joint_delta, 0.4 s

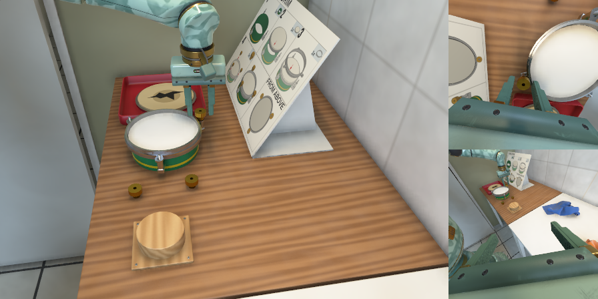R joints -3 49 7 136 -110 74 -63, 361 -187 276, 35 81 -47, 94 -34 11, 110. L joints 69 54 -81 47 -117 83 -117, 504 546 79, 1 1 -100, -100 -8 -1, 36. Torso joints 389. Base. Camera 570 -142 504, -1 79 -62, 100 2 0

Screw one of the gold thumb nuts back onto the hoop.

L468498572502448527980500 B500500500
